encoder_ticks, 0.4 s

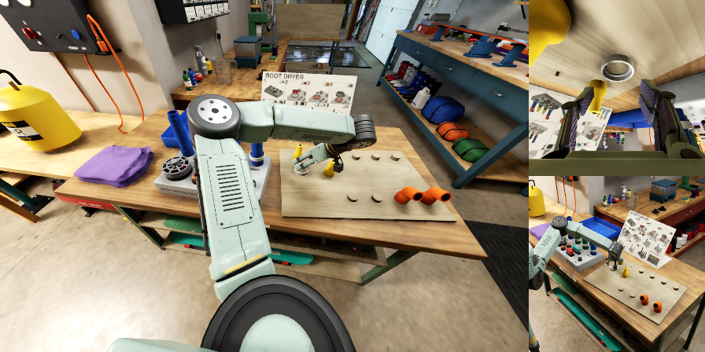R joints -34 112 96 109 103 97 58, 768 -59 72, 41 45 -79, -74 67 0, 74. Torso joints 606. Base. Camera 236 12 517, 69 11 -72, 16 -99 0
1666,3317,3143,3286,3224,3153,2713,74,606,0,0,2048

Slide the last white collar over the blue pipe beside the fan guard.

1666,3313,3146,3285,3226,3150,2711,74,606,0,0,2048
